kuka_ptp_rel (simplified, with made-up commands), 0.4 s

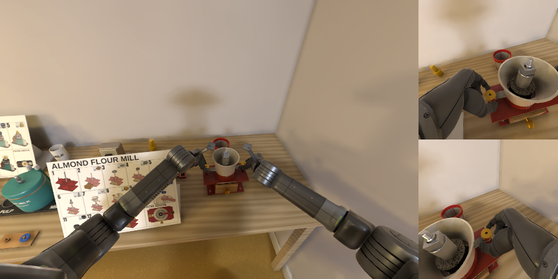R joints 56 18 -73 77 14 -52 113, 626 -3 126, 31 56 -77, 87 -48 1, 22, tips 15 21 125, 15 72 126, 7 44 71, -10 41 63, -22 40 56. L joints 31 25 -32 96 17 -70 68, 569 160 129, 18 -39 -90, -90 -43 0, 19, tips 17 -23 124, 15 -71 125, 7 -43 68, -10 -41 59, -22 -40 54. Torso joints 349. Base. Camera 81 22 692, 75 19 -63, 24 -97 0

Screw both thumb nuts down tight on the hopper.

R: PTP_REL {A1 8.60, A2 3.51, A3 -10.77, A4 -8.79, A5 36.17, A6 22.77, A7 -35.20}
R: GRIP(20.2)
R: SET_thumb({thumb_x -0.1, thumb_y 1.0, thumb_z -0.2})
R: SET_middle({middle_x -1.0, middle_y -0.6, middle_z 1.0})
R: SET_ring({ring_x 0.1, ring_y -0.4, ring_z 2.5})
R: SET_little({little_x -0.1, little_y -0.3, little_z 2.2})
L: PTP_REL {A1 -0.41, A2 -5.96, A3 -1.05, A4 0.06, A5 -14.82, A6 -10.59, A7 15.43}
L: GRIP(20.1)
L: SET_thumb({thumb_x -1.1, thumb_y 0.3, thumb_z 0.0})
L: SET_middle({middle_x -0.6, middle_y -0.5, middle_z 2.8})
L: SET_ring({ring_x 0.1, ring_y 0.8, ring_z 4.4})
L: SET_little({little_x -0.3, little_y 0.3, little_z 4.4})
SET_torso({t1 1.4})
